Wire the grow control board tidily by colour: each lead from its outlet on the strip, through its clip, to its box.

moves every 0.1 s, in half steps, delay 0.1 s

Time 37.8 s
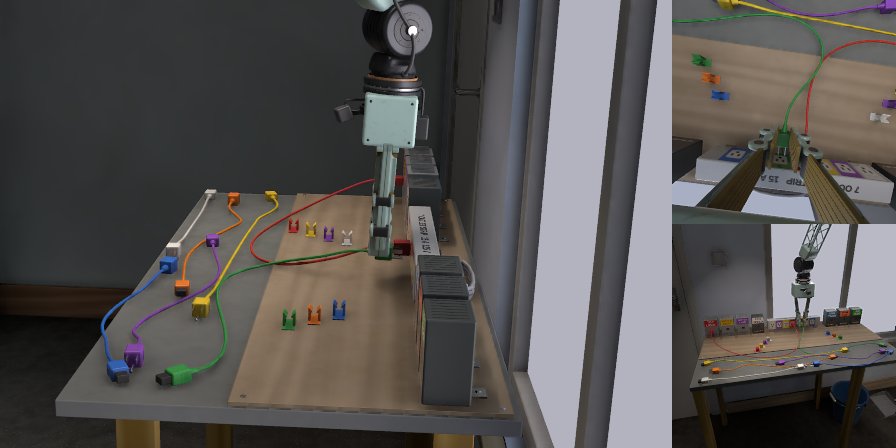C516 R522613632497600500504500600021e464431604

R524504499
R527502498500500497500
R526502500501500496500
R517500501
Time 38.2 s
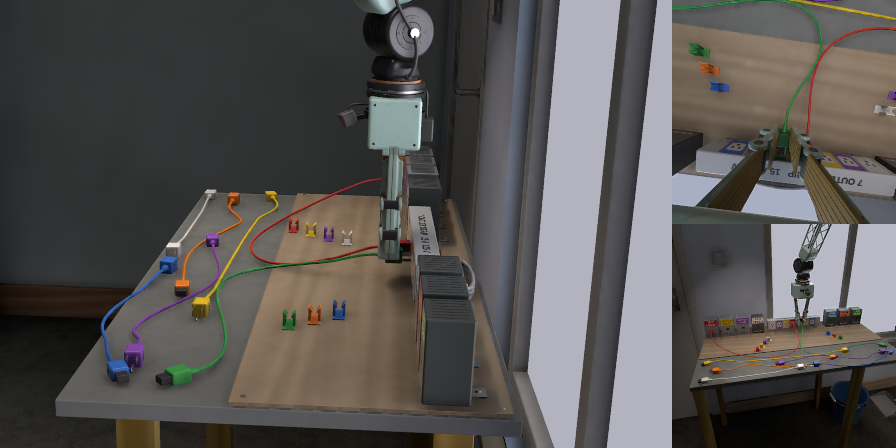C516 R526614631500600500504500600021e465432604

hold
hold
hold
R507498501497500500500
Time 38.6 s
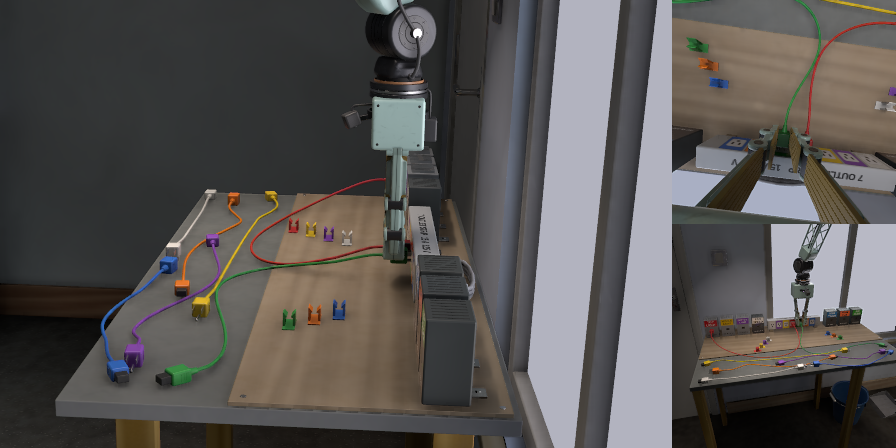C516 R527614631502600501504499600021e465432604

hold
R513500500498500496500
R523500500497500495500
R531500499496502492500
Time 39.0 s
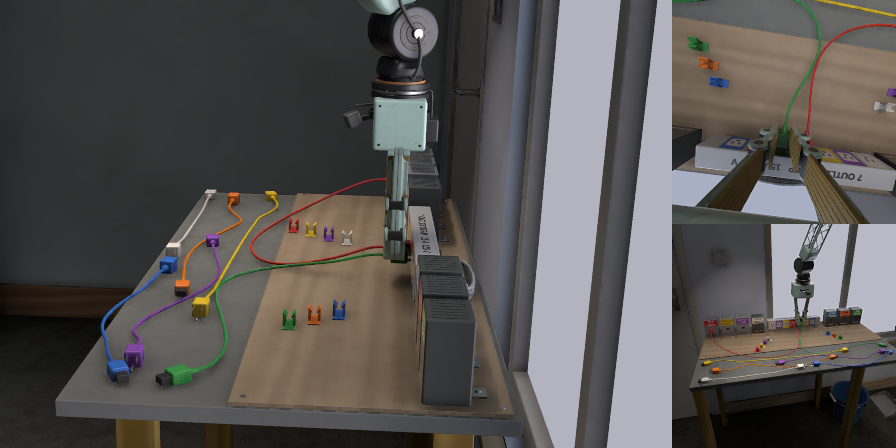C516 R527614631501600501504499600021e466432603

R538500500
R538500500502500491500
R536500500
hold
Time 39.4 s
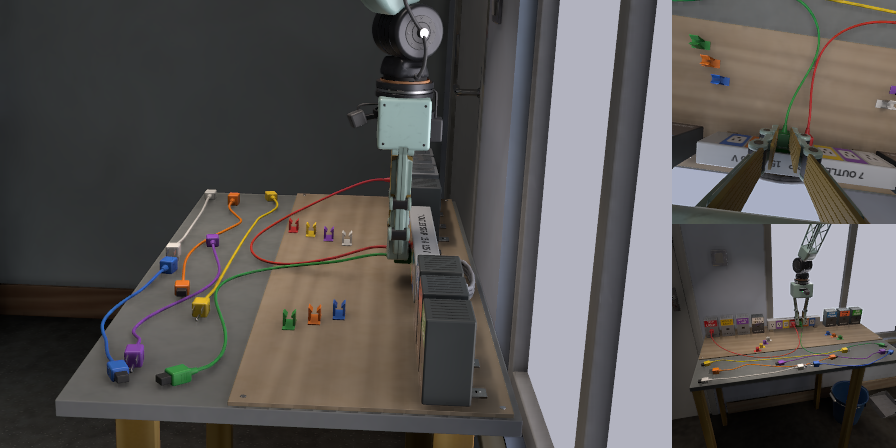C516 R529614631500600500503500600021e466433604

hold
R527500501500502490500
R519500502499502494500
R509500502500502497500
